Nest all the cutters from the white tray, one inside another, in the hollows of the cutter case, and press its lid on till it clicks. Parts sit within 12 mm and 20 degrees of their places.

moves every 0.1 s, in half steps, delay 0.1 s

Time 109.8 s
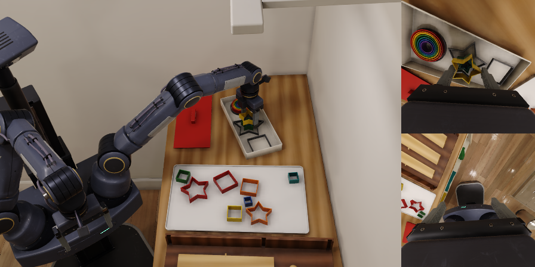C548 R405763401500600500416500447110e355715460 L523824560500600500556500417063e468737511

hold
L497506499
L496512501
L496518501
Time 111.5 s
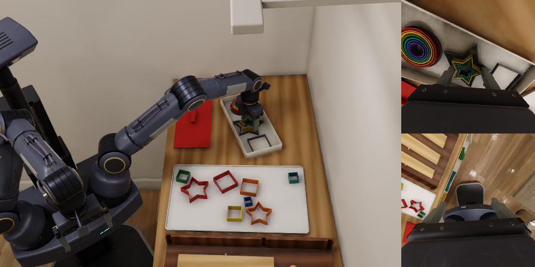C548 R405763401500600500416500447110e355715460 L523833560500600500557500418072e471741512

hold
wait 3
L498478501
L497458495500502500515
L498446468500506500500
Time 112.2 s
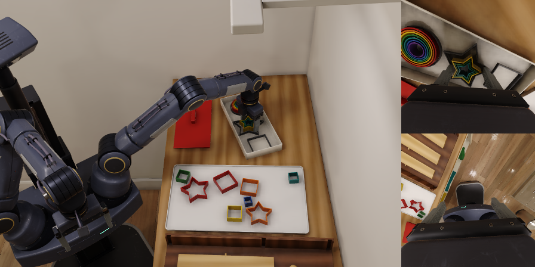C548 R406763401500600500416500447110e355715460 L523831560500600500557500418071e470739512

L498452436500512500500e479462461
L499468409500518500500
L499486395500520500500
L500496389500520500500
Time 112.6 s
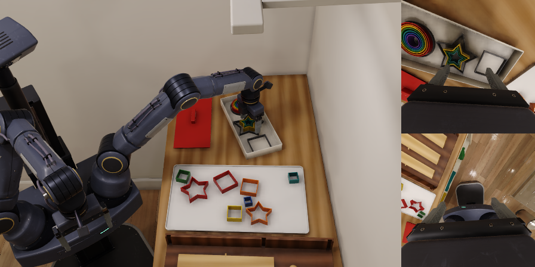C548 R405763401500600500415500447110e355715460 L523823549500600500550500413086e466732505

L500498389500520500500
L500498386500522500500
L500498389500520500500
L500498389498520501500
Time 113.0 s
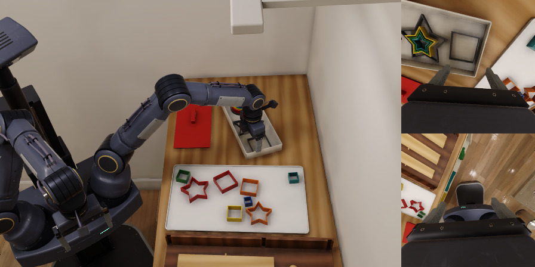C548 R405763401500600500416500447110e355715460 L524823526500600500537500407086e460726497

L499498387498520501500
L498498386500522500500
L497498389500522500500
L500498389500520500500
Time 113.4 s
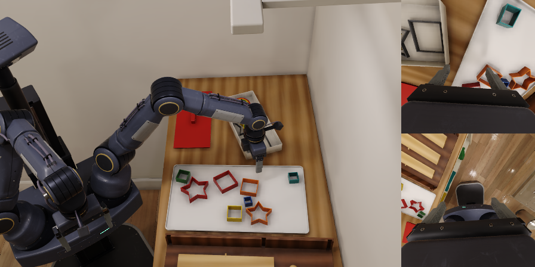C548 R405763401500600500416500447110e355715460 L524823503500600500522500403086e457723491

L500498389500520500500
L500498389499520498500
L499498387497522499500
L498504397498520501500
